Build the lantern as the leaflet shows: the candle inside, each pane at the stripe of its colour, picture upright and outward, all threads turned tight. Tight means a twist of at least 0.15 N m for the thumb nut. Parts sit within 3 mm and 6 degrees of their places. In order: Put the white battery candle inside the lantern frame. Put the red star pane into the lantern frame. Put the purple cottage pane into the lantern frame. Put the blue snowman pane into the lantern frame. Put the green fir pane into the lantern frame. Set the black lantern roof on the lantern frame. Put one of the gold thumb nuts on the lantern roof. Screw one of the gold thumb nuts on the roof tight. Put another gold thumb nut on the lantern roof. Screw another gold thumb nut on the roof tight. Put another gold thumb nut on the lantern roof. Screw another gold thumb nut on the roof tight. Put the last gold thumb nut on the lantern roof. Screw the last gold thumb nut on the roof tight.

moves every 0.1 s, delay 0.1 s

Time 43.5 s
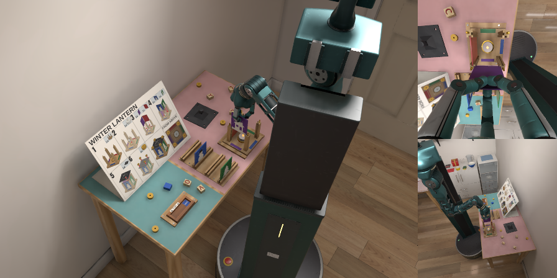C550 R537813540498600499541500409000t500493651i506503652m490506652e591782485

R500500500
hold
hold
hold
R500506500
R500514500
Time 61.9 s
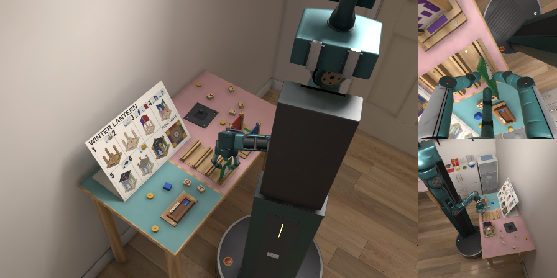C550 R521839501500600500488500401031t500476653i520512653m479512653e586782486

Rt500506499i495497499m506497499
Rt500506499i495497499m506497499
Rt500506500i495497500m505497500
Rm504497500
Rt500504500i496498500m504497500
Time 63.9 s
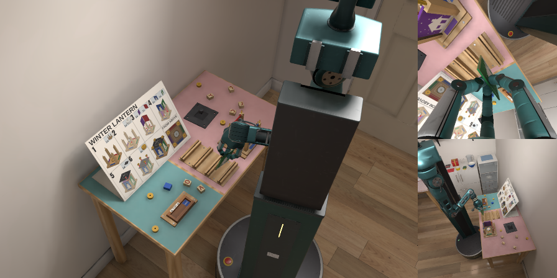C550 R522824502480598505474500403000t500493651i509505652m494503651e594782487

R511491517494542527500
R511492518491542527500
R511492519488543525500
R511492520484543522500
R510492520481543520500
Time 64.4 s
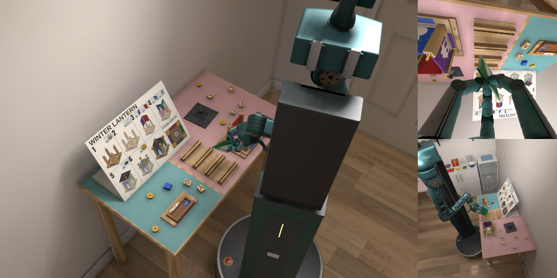C550 R527819511447582522424466445000t500493651i509505652m494503651e608780486

R510492520480542520500
R510491520480541520500
R510491521479540520500
R510491521478540520500
R510491521477540520500
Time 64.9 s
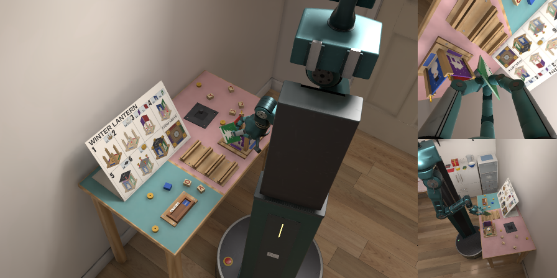C550 R532814522442572538430432522000t500493651i509505652m494503651e610778476

R510491520477539519500
R509491521476539519500
R509491521476539518500
R510491521475540517500
R510491521475540515500
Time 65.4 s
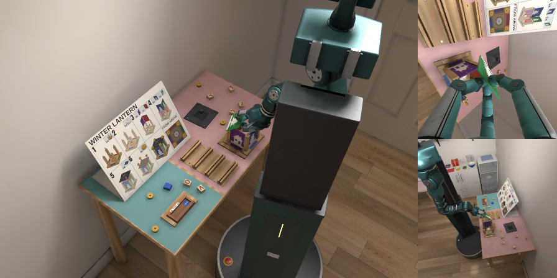C550 R537810533448571548492441580000t500493651i509505652m494503651e601779468

R509491522474540513500
R508492522473540509500
R508492521472541506500
R508492521471542502500
R508492521471543498500
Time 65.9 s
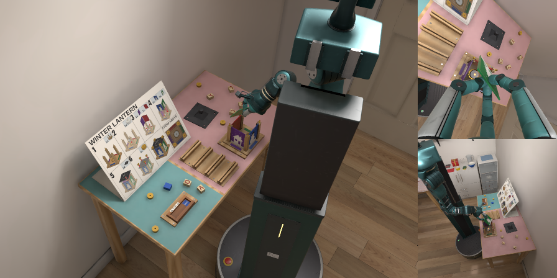C550 R543805545469586541567489574000t500493651i509505652m494503651e592781476

R508493521472543495500
R507494520475543494500
R507496517480540494500
R506498514485535494500
R505504511491526495500
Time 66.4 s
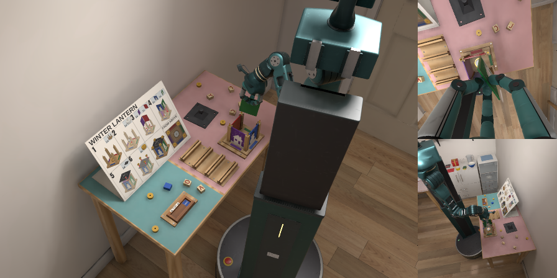C550 R548803554497599511599502511000t500493651i509505652m494503651e585781496

R503510507495518497500
R502514503
R501514501500503499500
R501509500
hold
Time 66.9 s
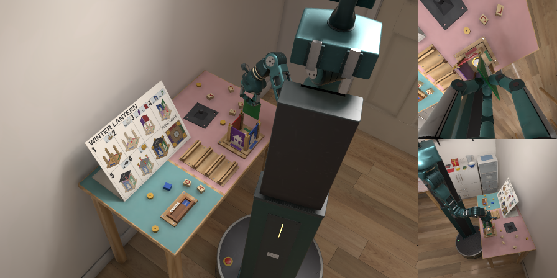C550 R549808557503600504599497488000t500493651i509505652m494503651e584781498

hold
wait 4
R499501500499501500500
R499503500499501499500
R499505500
R499506500
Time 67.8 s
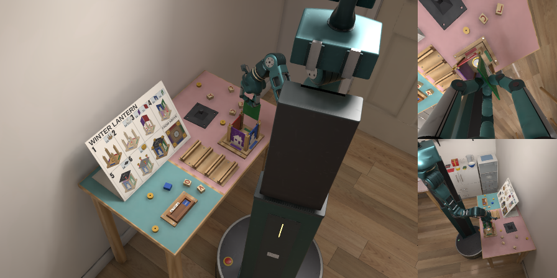C550 R549809557504600503599497488000t500493651i509505652m494503651e585781497

R500507500
R500507500
R500508499
R500507500
R500505500
